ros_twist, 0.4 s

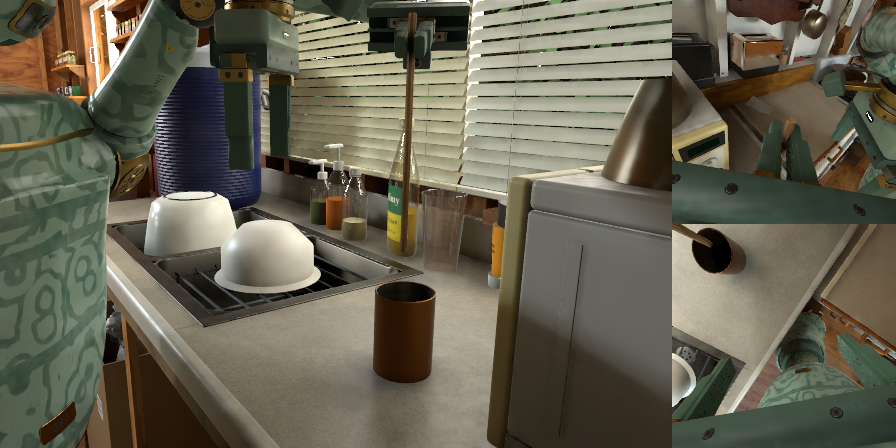R 412 13 273, 0 0 -100, 0 -100 0, 110. L 549 66 374, -4 -95 -31, -100 5 0, 7. Camera 571 -477 320, -17 96 -23, 98 18 1

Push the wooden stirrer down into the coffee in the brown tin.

right_twist: {linear: {x: 0.000, y: 0.000, z: 0.000}, angular: {x: 0.00, y: 0.00, z: 0.00}}
right_gripper: {position: 0.110}
left_twist: {linear: {x: 0.001, y: 0.001, z: -0.039}, angular: {x: 0.00, y: -0.01, z: 0.00}}
left_gripper: {position: 0.000}
